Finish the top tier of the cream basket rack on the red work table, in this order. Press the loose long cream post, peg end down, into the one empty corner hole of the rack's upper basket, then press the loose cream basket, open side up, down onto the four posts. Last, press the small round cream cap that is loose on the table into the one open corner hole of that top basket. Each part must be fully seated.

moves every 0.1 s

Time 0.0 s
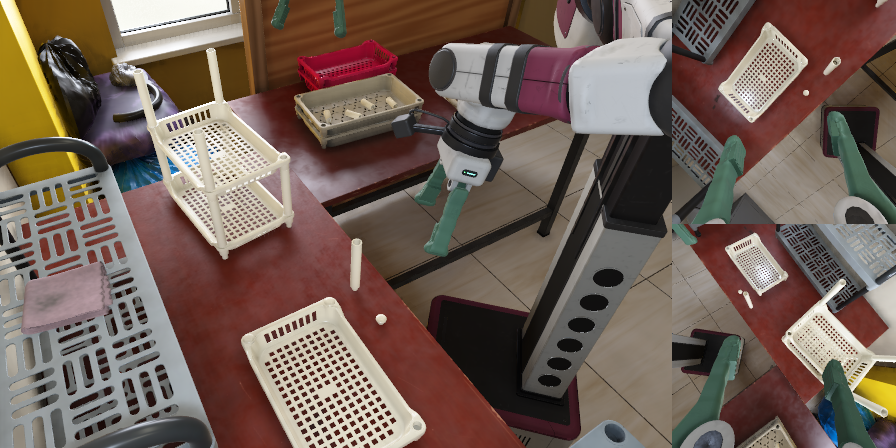C543 R488590464484586452406502533100e543577508 L532621375474596488502512599100e567543332

L500500500500500500460
R500499507499503500500 L497505503501502502460
R501498519498507500500 L491512507502504504460
R502498529498509501500 L487520513504507507500
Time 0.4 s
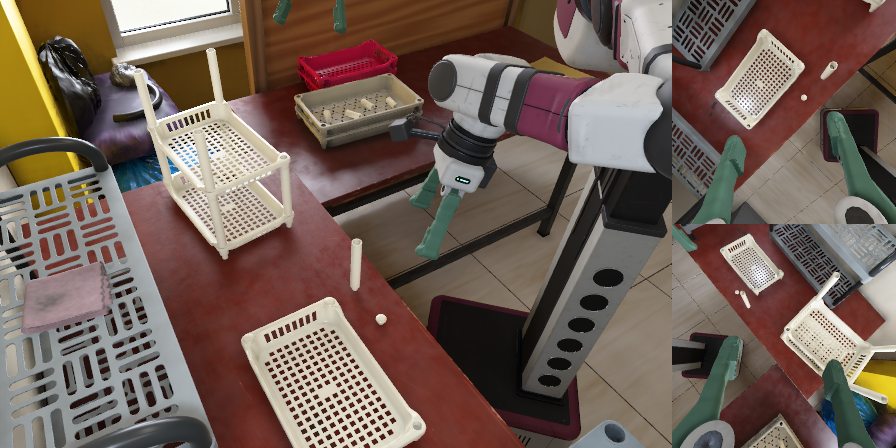C543 R488590470481585452408502540100e544578511 L529625378470595492506510599096e569551331

R504499536497511501500 L485526519506509510500
R508500540497513500500 L486528523506510511460
R512501541498513500500 L488527525505510511465
R516502541499513500500 L490526525505510511500
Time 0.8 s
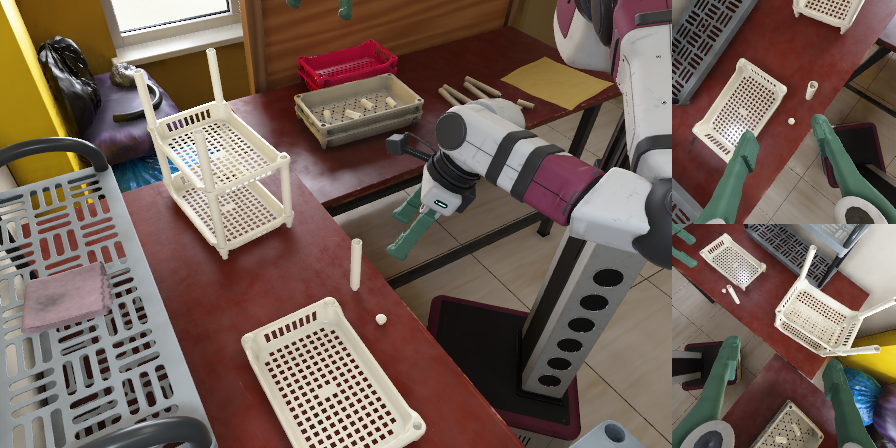C543 R491590485471583453417503555100e549584524 L524636386457590504518504598067e580579334

R520503540499513500500 L492524525505511512500
R524504538500512499500 L492523524505511512500
R527505534501511499500 L492523523505511511500
R528505529502509498500 L493520519504509509500
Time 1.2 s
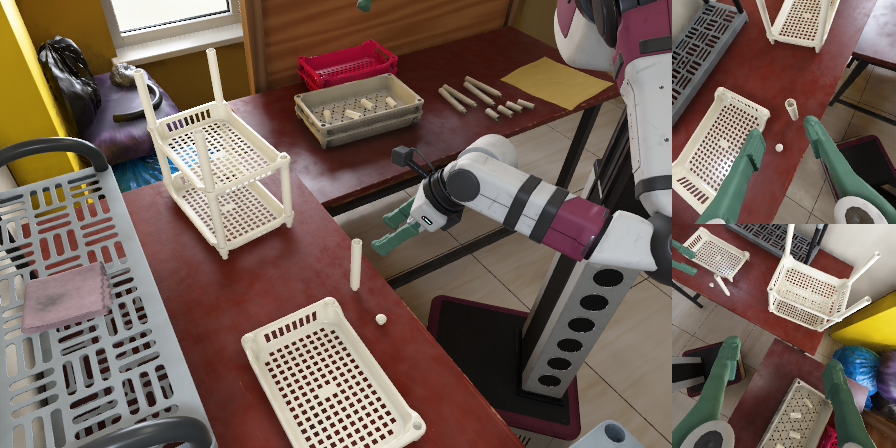C543 R503592503462583460430503571100e560590538 L520648398444580520535501594050e593598344

R527506525503508498500 L495515512503506506500
R525506520503507498500 L497509506502504503500
R523506516502505498500 L498505503
R515504510502503498500
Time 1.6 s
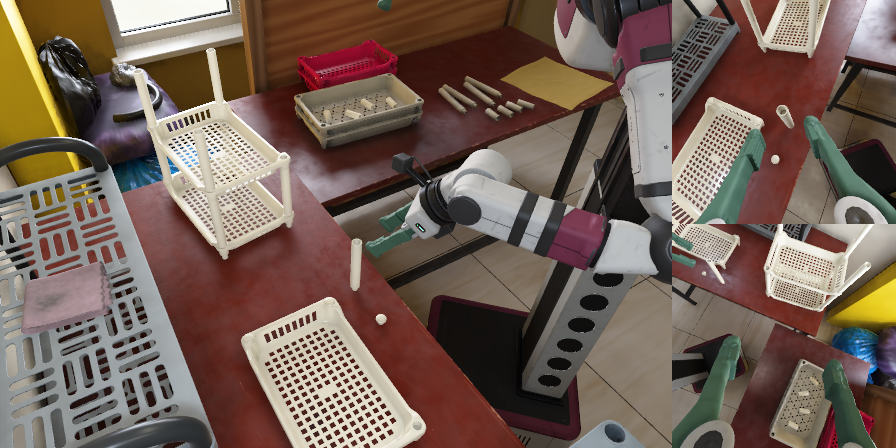C543 R514594511461586467437501578100e570592548 L519651401441577525539500592050e598604350

R506501504
hold
hold
L500501500
